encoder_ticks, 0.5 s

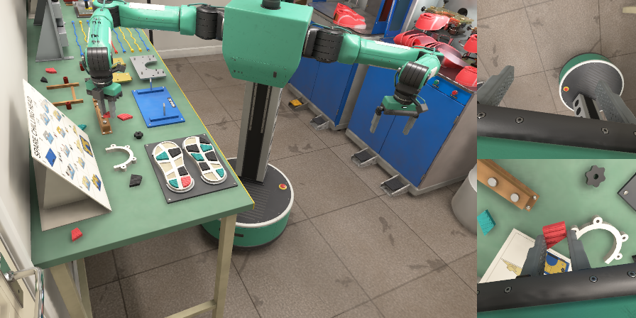R joints 95 72 -98 103 91 -86 -147, 543 -455 984, 0 0 -100, 4 100 0, 28. L joints 104 103 -92 125 -86 102 -141, 345 526 1054, 0 0 -100, 29 -96 0, 110. Torso joints 646. Base. Camera 1475 225 1700, -76 -15 -63, -27 96 9
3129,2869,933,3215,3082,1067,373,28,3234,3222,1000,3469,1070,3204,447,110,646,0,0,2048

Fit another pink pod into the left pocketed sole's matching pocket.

3149,2768,932,3208,3101,1055,852,16,3239,3220,1007,3467,1076,3214,448,110,640,0,0,2048
